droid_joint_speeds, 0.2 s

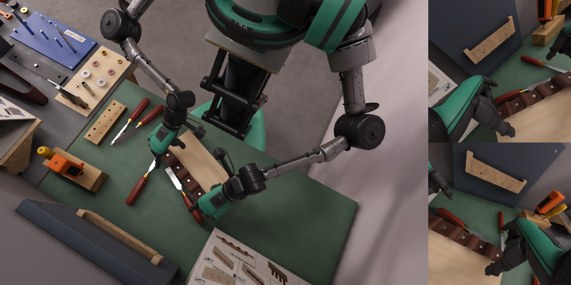R joints 50 32 -71 111 18 -89 93, 465 -39 929, 6 16 -99, 94 -35 0, 63, tips 15 -6 124, 15 101 125, 6 44 74, -10 40 66, -22 39 60. L joints 43 45 -51 98 55 -56 25, 526 130 930, -8 -20 -98, -94 35 1, 72, tips 15 12 123, 15 -106 124, 6 -44 74, -10 -40 66, -21 -39 60. Torso joints 342. Base. Camera 610 175 1732, -30 -13 -94, -49 87 4

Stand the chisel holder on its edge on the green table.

[0.00, 0.00, 0.00, 0.00, 0.00, 0.00, 0.00, 0.27, -0.001, -0.009, -0.003, 0.000, 0.000, 0.000, 0.000, 0.000, 0.000, 0.000, 0.000, 0.000, 0.000, 0.000, 0.000, 0.00, 0.00, 0.00, 0.00, 0.00, 0.00, 0.00, 0.25, 0.000, 0.000, 0.000, 0.000, 0.000, 0.000, 0.000, 0.000, 0.000, 0.000, 0.000, 0.000, 0.000, 0.000, 0.000, 0.000, 0.000, 0.000, 0.00]
